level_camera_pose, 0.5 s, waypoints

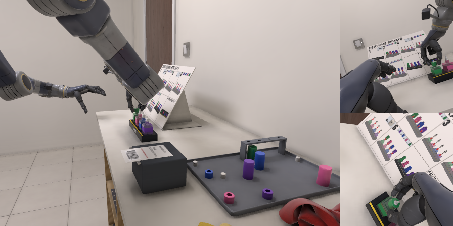R -146 229 1008, 0 100 0, 66 0 75, 28, tips 14 25 124, 24 68 125, 6 68 125, -10 41 65, -22 39 59. L -364 221 1110, 73 66 -16, -67 66 -33, 96, tips 15 12 123, 21 -106 124, 4 -106 125, -13 -107 122, -28 -104 102. Base. Camera 1149, 0 24 97, 100 -1 0
R464557502500600500566500575028t500500500i500500500m500500500r500500500l500500500 L409555528573566484433566467096t500500500i500500500m500500500r500500500l500500500 B500500500

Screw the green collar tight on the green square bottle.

R464557501501600500473500596028t500499500m500501500r500499500 L409555528573566485433566467096
